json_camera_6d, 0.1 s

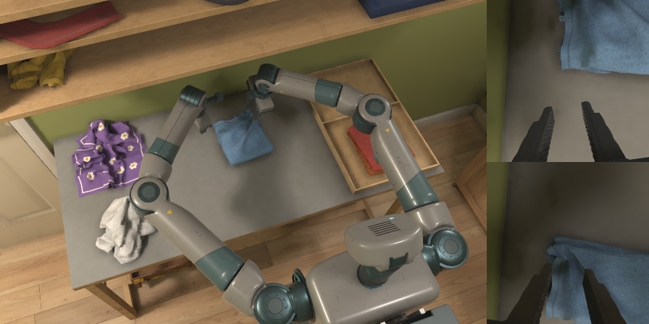R 33 -190 1589, -17 30 94, 35 91 -22, 44. L -161 -134 1554, -3 23 97, 53 83 -18, 40. Base. Camera 2191, -1 -49 -87
{"right": {"position": [0.033, -0.190, 1.589], "rotation": [0.920, -0.292, 0.260, 0.352, 0.909, -0.223], "gripper": 0.044}, "left": {"position": [-0.161, -0.134, 1.554], "rotation": [0.846, -0.513, 0.143, 0.532, 0.828, -0.177], "gripper": 0.040}, "base": [0.000, 0.000, 0.000]}

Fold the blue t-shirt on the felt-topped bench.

{"right": {"position": [0.034, -0.159, 1.569], "rotation": [0.927, -0.290, 0.239, 0.353, 0.890, -0.290], "gripper": 0.044}, "left": {"position": [-0.190, -0.100, 1.527], "rotation": [0.793, -0.568, 0.220, 0.607, 0.767, -0.207], "gripper": 0.040}, "base": [0.000, 0.000, 0.000]}
